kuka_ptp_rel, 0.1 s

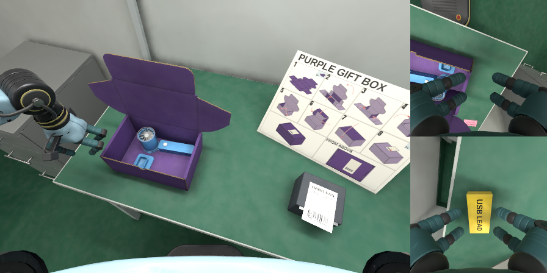R joints 80 109 -124 77 -69 45 44, 184 -670 21, 9 1 -100, -5 100 0, 49, tips 19 -33 116, 19 33 116, -19 33 116, -19 -33 116. L joints 86 80 -99 119 -97 79 133, 394 330 149, 1 0 -100, -5 100 0, 37, tips 19 27 111, 19 -26 111, -19 -27 111, -19 27 111. Torso joints 750. Base. Head 0 57. Camera 121 -1 637, 54 0 -84, 0 -100 0

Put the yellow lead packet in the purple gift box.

R: PTP_REL {A1 0.40, A2 -1.12, A3 -1.87, A4 -1.00, A5 1.68, A6 -1.12, A7 -0.91}
R: GRIP(48.9)
L: PTP_REL {A1 -0.08, A2 -0.02, A3 -0.05, A4 -0.03, A5 -0.07, A6 -0.11, A7 0.00}
L: GRIP(37.8)
